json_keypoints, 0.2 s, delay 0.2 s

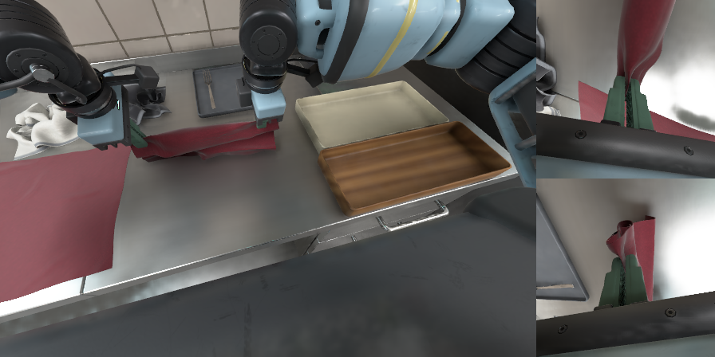R 528 -85 93, 28 1 -96, -96 -2 -28, 4. L 534 171 93, 28 0 -96, -96 -1 -28, 5. Base. Head -14 57. Camera 191 -17 389, 52 -13 -84, -25 -97 0
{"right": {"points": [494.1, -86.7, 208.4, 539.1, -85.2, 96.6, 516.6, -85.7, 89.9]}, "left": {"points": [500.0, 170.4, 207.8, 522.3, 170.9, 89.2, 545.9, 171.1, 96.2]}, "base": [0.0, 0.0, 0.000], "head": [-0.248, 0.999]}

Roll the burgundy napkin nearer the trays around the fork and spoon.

{"right": {"points": [508.5, -86.1, 186.0, 559.2, -84.3, 76.8, 540.4, -84.6, 69.9]}, "left": {"points": [514.1, 170.8, 185.5, 544.2, 171.3, 68.7, 567.1, 171.4, 77.1]}, "base": [0.1, 0.1, 0.000]}
